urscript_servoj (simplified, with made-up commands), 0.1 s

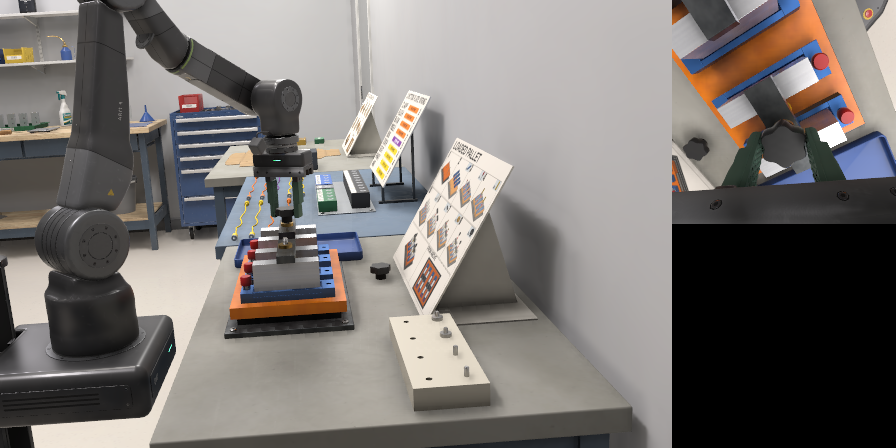R joints -44 22 97 0 61 158, 396 236 154, 0 0 -100, -91 41 0, 41. Torso joints 455. Base. Camera 450 -1183 454, 3 97 -23, 100 -4 -6
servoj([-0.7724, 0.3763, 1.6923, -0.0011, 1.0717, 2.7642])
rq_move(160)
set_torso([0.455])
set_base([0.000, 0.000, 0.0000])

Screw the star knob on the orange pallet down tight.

servoj([-0.7700, 0.3759, 1.6885, -0.0013, 1.0769, 2.7801])
rq_move(186)
set_base([0.000, 0.000, 0.0005])
